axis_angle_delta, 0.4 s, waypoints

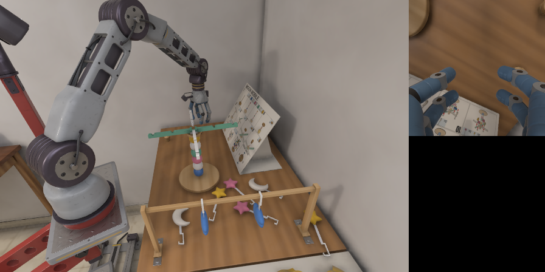R 824 275 908, -6 -4 -100, -14 99 -3, 55, tips 18 -36 147, 18 36 147, -18 36 146, -18 -35 147. Base. Camera 457 -575 1382, 35 77 -53, 89 -45 -8

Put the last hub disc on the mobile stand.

position: 2.5 11.2 -10.7; rotation: 0.12 -0.10 0.99 26.7; gripper: 5.6; thumb: 0.0 0.0 0.0; index: 0.0 0.0 0.0; middle: 0.0 0.0 0.0; ring: 0.0 0.0 0.0
base: 0.0 0.0 0.0
